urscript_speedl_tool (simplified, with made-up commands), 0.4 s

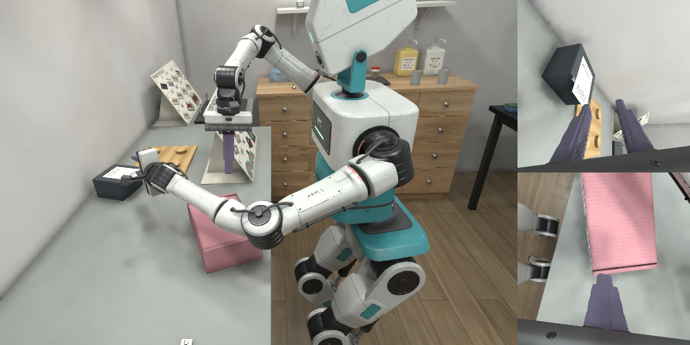R -109 465 881, -7 99 -14, -99 -9 -10, 0. L -404 477 959, -57 22 79, -12 -98 18, 40. Base. Camera 625, -2 48 88, 100 4 0

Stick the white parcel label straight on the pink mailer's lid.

right: speedl(in_tool([0.000, 0.000, 0.000, 0.00, 0.00, 0.00]), a=5)
right: rq_move(254)
left: speedl(in_tool([-0.001, -0.083, 0.040, -0.01, 0.12, -0.36]), a=5)
left: rq_move(175)
set_base([0.000, 0.000, 0.000])
